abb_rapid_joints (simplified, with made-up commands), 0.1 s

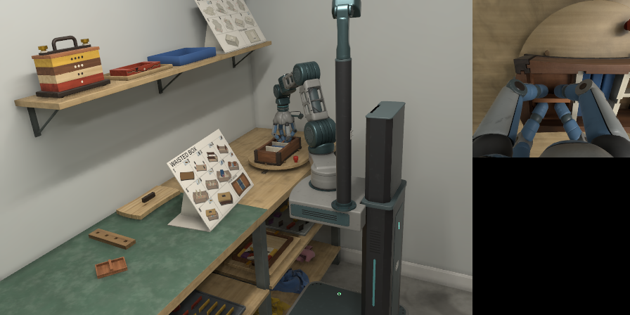R joints 59 -20 17 104 0 58 -85, 438 -381 89, 0 -1 -100, 70 72 0, 23, tips 0 -21 157, 20 0 157, 0 22 157, -21 0 157. Torso joints 579. Base. Camera -528 1539 817, 52 -78 -35, -85 -52 -9
MoveAbsJ [59.3,-20.5,17.4,104.1,0.4,58.0,-85.1], v10, fine, tool0;
g_MoveTo 23.4;
Set_thumb [0.0,-20.8,156.9];
Set_index [20.4,0.0,156.7];
Set_middle [0.0,21.6,156.7];
Set_ring [-21.1,0.0,157.0];
Set_torso [578.8];
Set_base [0.0,0.0,0.0];

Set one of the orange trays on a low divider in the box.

g_MoveTo 30.5;
Set_thumb [0.0,-25.3,156.9];
Set_index [26.4,0.0,157.2];
Set_middle [0.0,24.4,156.8];
Set_ring [-23.8,0.0,157.2];
